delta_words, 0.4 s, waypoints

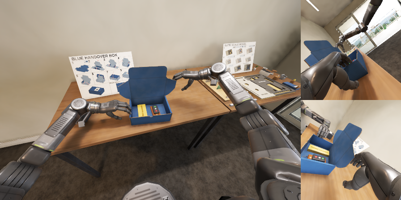R 189 380 532, -44 89 13, -85 -45 25, 62, tips 15 9 125, 21 85 125, 4 85 125, -12 86 122, -28 88 109. L -141 469 357, 62 78 10, -77 62 -11, 63, tips 15 -8 124, 21 -86 125, 4 -86 125, -12 -86 121, -27 -85 110. Base. Head -14 39. Camera 1331, 1 69 72, 100 -2 0

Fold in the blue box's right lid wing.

R right 1 down 4 near 50 cw 9 open 1t500500500i500500500m500500500r500500500l501500500 L left 2 down 12 near 2 tipnear 1 tipleft 2 close 16t500500500i500514500m500513499r500501500l499497499 B500500500
